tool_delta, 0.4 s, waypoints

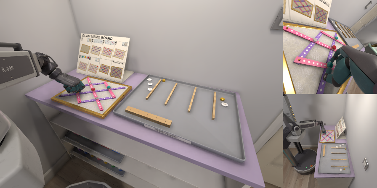R -379 429 613, 0 100 0, 99 0 10, 3, tips 17 31 104, 18 65 105, 7 33 72, -8 30 66, -17 31 59. Base. Camera 458, -1 58 81, 100 1 0

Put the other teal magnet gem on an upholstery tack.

R500501502500500500501t500499500i500501500m500500500r500499499l501500501 B500500500
